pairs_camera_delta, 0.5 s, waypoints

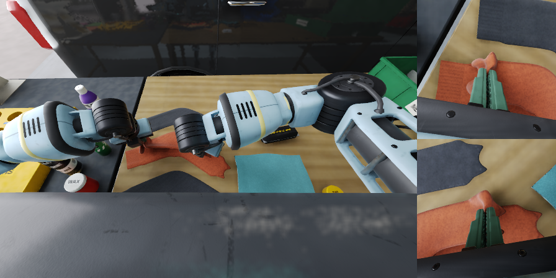R 6 25 530, 21 17 96, 87 41 -26, 4. L -243 0 545, -11 23 97, 94 -29 18, 3. Base. Head 0 58. Camera 519, 0 -53 -85

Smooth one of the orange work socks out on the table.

R: position x=+0 y=+38 z=+9 rotation rx=-0.1 ry=+0.0 rz=+0.0 grip=+2 | L: position x=+2 y=+38 z=+10 rotation rx=-0.1 ry=+0.0 rz=+0.0 grip=-3 | base forward=+0 left=+0 turn_left=+0.0 | head pan=+0.5 tilt=-0.7
